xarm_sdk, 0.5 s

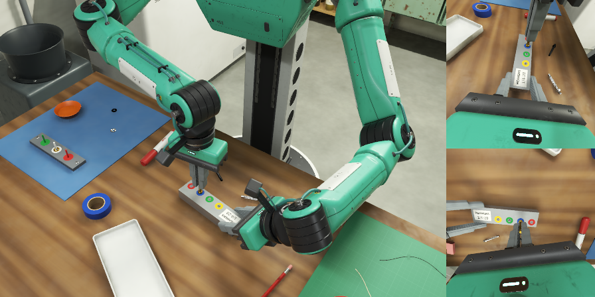R 610 142 59, 0 0 -100, 4 -100 0, 5. L 640 238 22, -18 -77 -61, -97 23 0, 40. Camera 1120 484 734, -63 -35 -69, -49 87 0
right.set_servo_cartesian([610.3, 141.8, 59.4, 179.8, 0.2, 2.3])
right.set_gripper_position(38)
left.set_servo_cartesian([640.4, 238.1, 22.1, -179.9, -52.5, -103.4])
left.set_gripper_position(308)

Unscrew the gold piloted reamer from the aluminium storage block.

right.set_servo_cartesian([610.3, 142.1, 60.3, 180.0, 0.1, 54.8])
right.set_gripper_position(193)
left.set_servo_cartesian([639.9, 237.8, 21.8, -179.9, -52.3, -103.5])
left.set_gripper_position(229)
